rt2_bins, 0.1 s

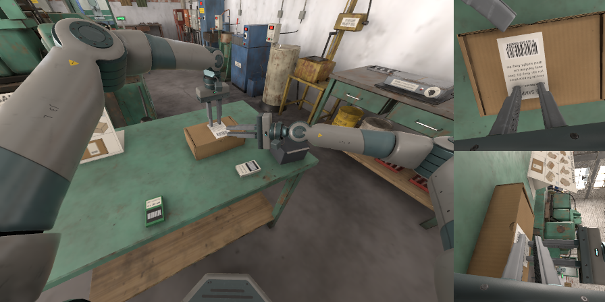R 649 -4 112, 34 91 -24, 28 15 95, 15. L 746 66 92, 0 0 -100, -47 88 0, 30. Base. Head 1 43. Camera 139 0 481, 73 1 -69, 2 -100 0

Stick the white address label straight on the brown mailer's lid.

0 134 114 135 125 133 128 197 122 125 127 128 128 128 195 128 128 128 128 128
